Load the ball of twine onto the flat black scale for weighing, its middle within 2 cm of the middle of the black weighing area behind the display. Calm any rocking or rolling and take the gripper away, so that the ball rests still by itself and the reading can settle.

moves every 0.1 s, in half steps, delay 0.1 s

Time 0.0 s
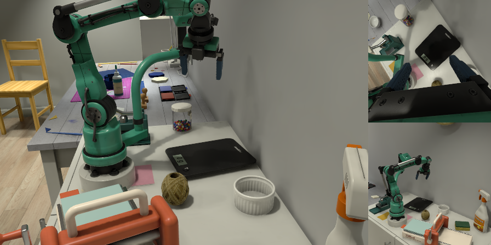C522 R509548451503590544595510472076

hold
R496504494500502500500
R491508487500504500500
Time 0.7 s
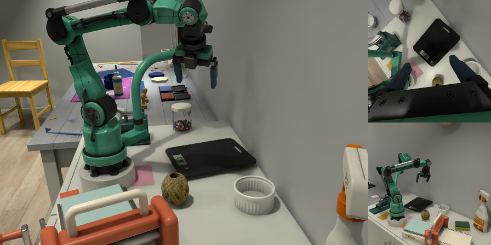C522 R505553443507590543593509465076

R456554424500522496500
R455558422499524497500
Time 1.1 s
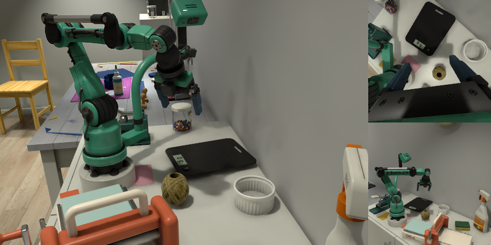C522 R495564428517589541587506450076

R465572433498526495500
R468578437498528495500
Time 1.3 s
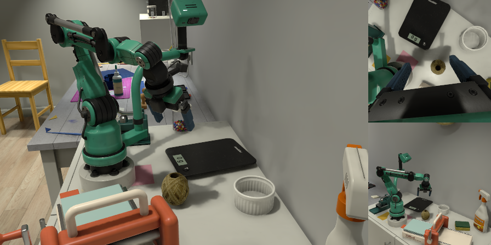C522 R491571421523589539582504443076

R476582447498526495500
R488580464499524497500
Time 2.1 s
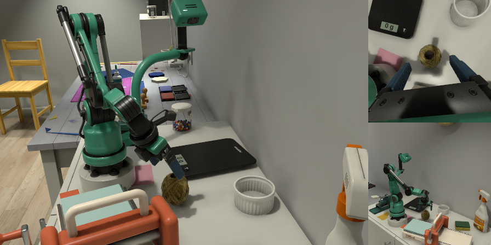C522 R488592411535588532568500427076

hold
R502506501
R503514503
R506530507
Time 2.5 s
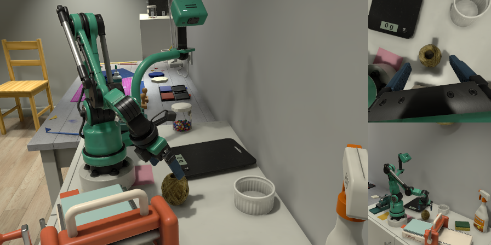C522 R488593411534588532568500427076

R510548511
R513556510
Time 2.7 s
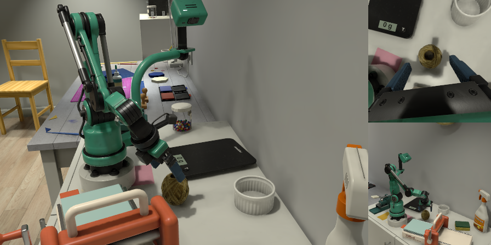C522 R488595412535588532568500427076

R511552509
R509540509
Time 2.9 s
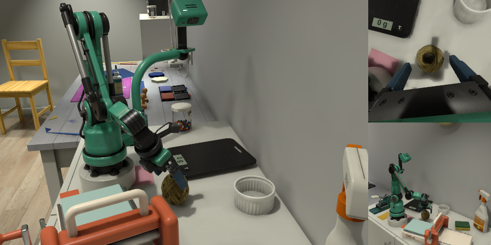C522 R490601413535588532568500427076

R506524507
R503512503
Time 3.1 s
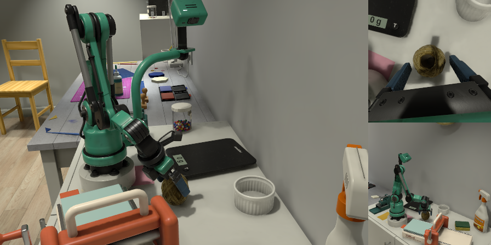C522 R491606414535588532568500427076

hold
R500502500
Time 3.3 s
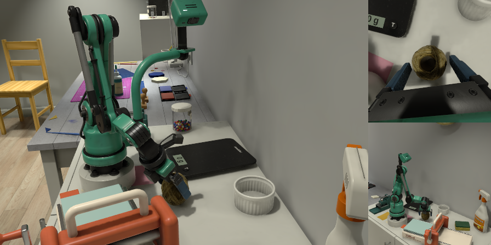C522 R491607414535588532568500427076

hold
R500500500500502500497
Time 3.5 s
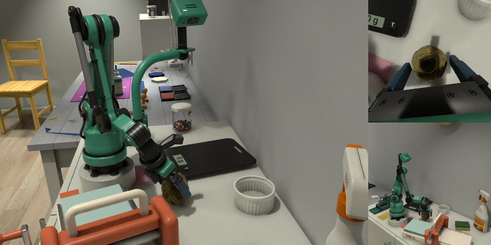C522 R491607414535588532568500427076

hold
hold
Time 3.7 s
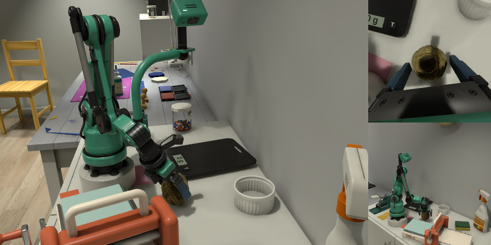C522 R491607414535588532568500427076

hold
R500500500500500500497
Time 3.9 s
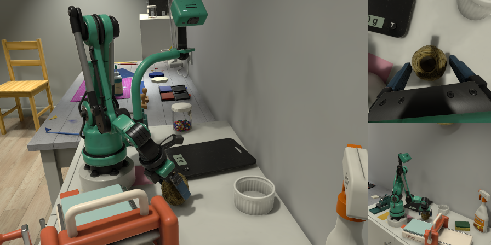C522 R491607414535588532568500426073

hold
R500500500500500500497
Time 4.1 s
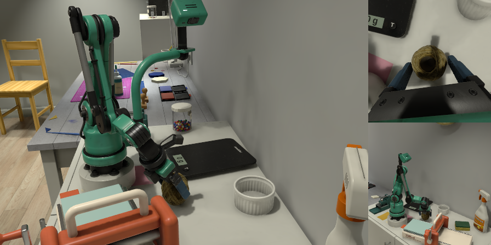C522 R491607414535588532568500426070

hold
R500500500500500500497
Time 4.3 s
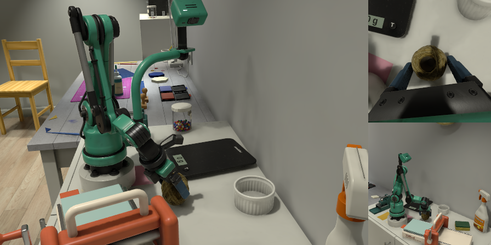C522 R491607414535588532568500426067

hold
R500500500500500500497
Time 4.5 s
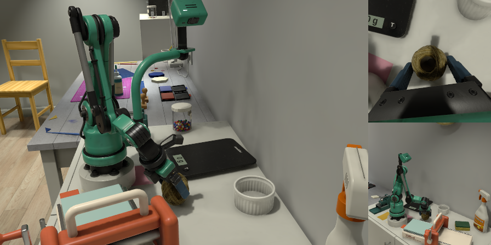C522 R491607414535588532568500426066

hold
R500500500500500500497
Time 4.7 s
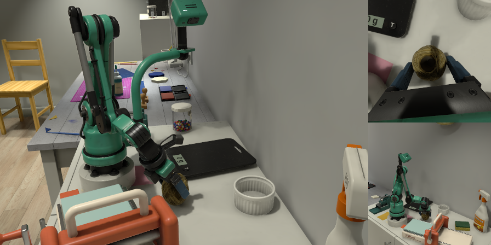C522 R491607414535588532568500426064

R500500500500500500497
R500500500500500500497
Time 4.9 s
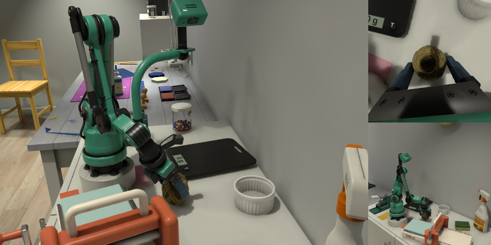C522 R491607414535588532568500426063

R500500500500500500497
R500500500500500500497
R500500500500500500497
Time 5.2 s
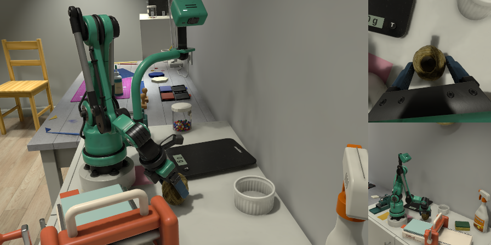C522 R491607414535588532568500426061

R500500500500500500497
R500500500500500500497
R500500500500500500497
R500500500500500500497
R500500500500500500497
R500500500500500500497
R500500500500500500497
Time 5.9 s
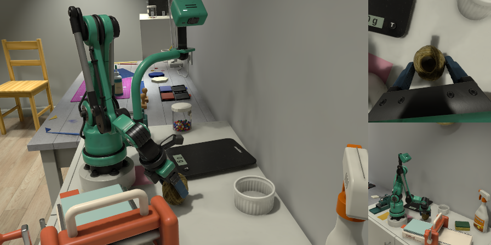C522 R491607414535588532568500426058

R500500500500500500497
R500492500500500500497
R500480500500500500497
R503460503500500500497
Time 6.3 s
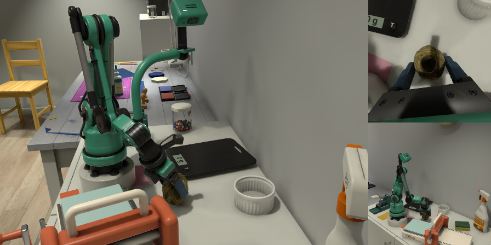C522 R491607414535588532567500426058

R505440509500500500497
R512430526500500500497
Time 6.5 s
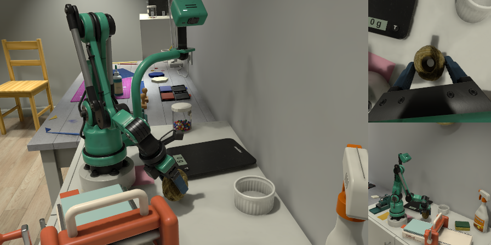C522 R491603415535588532567500426057

R529436553500500500497
R542452577
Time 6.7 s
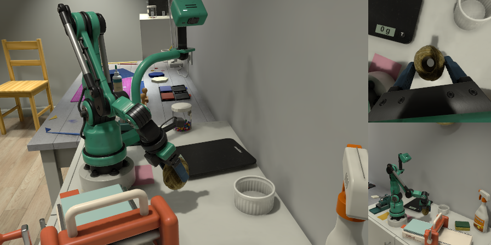C522 R492596417535588532567500426057

R547472590500500500497
R550488596
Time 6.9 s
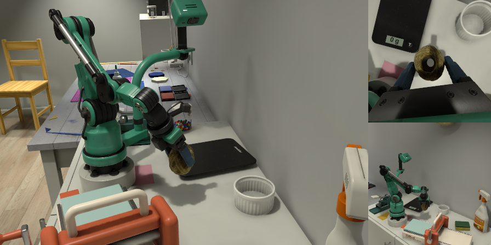C522 R496591424534589531568500426057

R551500599501500498497
R552510597
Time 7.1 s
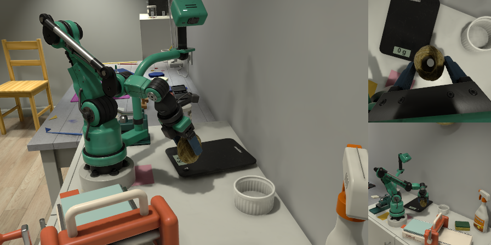C522 R502589434534589531568500426056

R552516597501500498497
R550524596
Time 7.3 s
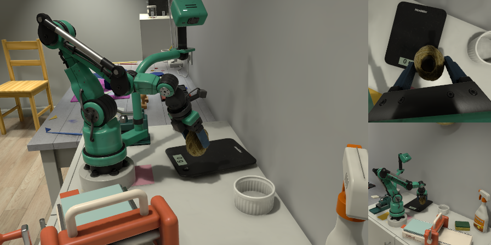C522 R507590444534589531568500426056

R550532591503500499497
R545540580
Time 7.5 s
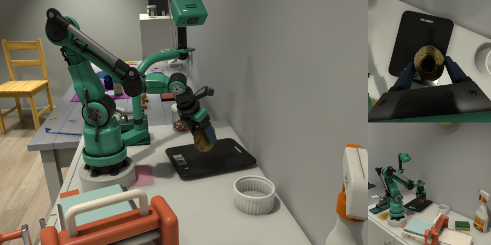C522 R512592454534589531568500426056

R533544562500500500500
R520540538500500500497
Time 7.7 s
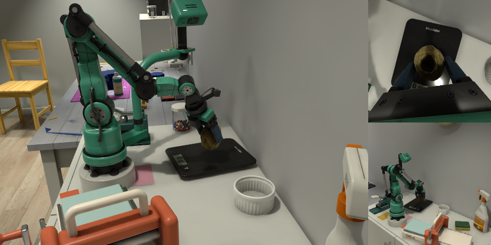C522 R517596462535588532568500426056

R511530518
R504516506
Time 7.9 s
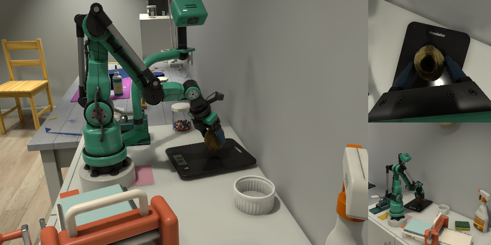C522 R519601467534588532568500426056

hold
hold
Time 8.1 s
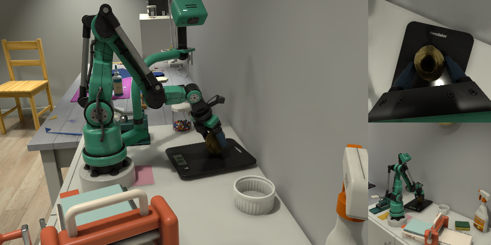C522 R519603468535588532568500426056

hold
R500500500500500500520
hold
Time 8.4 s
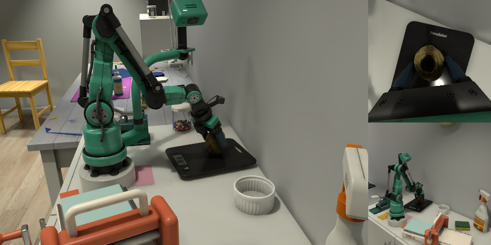C522 R519603468535588532568500426056

hold
hold
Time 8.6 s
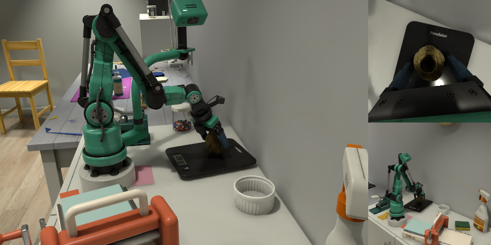C522 R519603468535588532568500426075

hold
hold
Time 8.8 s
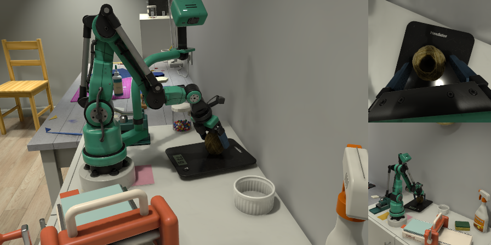C522 R519603468535588532568500426076

R499496497
R497484497
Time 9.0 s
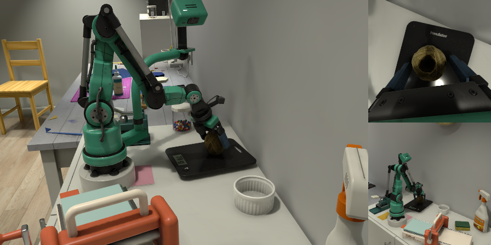C522 R519603468535588532568500426076

R495464496
R493438492
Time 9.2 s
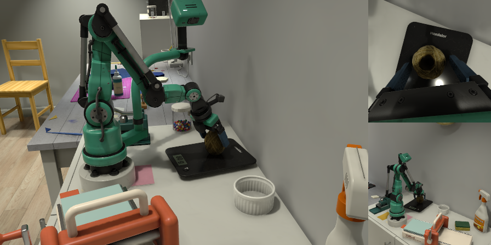C522 R519600467535588532568500426076

R490420489
R486412487
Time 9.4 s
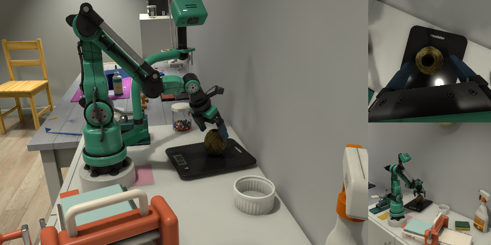C522 R518593466534588532568500426076

R487424490
R492446494
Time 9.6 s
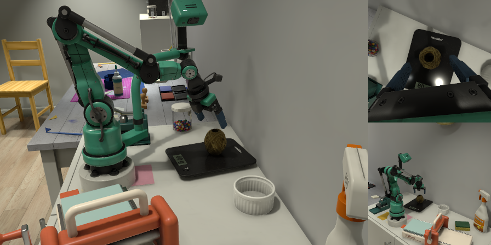C522 R517584465534588532568500426076

R495468497
R498486499
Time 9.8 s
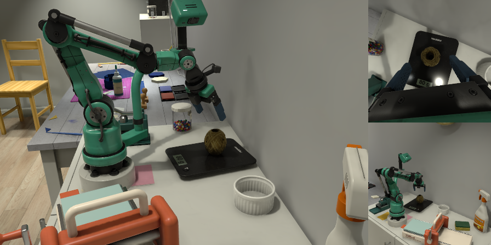C522 R516579464534588532568500426076

R500496500
hold
